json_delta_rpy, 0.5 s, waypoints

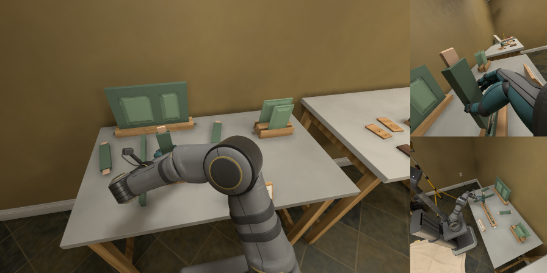R 512 192 173, 91 -1 -40, 1 -100 4, 38, tips 13 12 105, 20 61 105, 3 64 105. Base. Camera 32 144 663, 72 -13 -68, -18 -98 0

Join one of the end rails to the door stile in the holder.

{"arm": {"position": {"x": -1.7, "y": -4.2, "z": -5.6}, "rotation": {"roll": 3.5, "pitch": -0.5, "yaw": -3.0}, "grip": 0.28, "thumb": {"thumb_x": 4.7, "thumb_y": 40.3, "thumb_z": -15.2}, "index": {"index_x": -2.2, "index_y": -23.2, "index_z": -7.3}, "middle": {"middle_x": 0.1, "middle_y": -16.4, "middle_z": -5.2}}, "base": {"forward": 0.0, "left": -0.2, "turn_left": 0.0}}
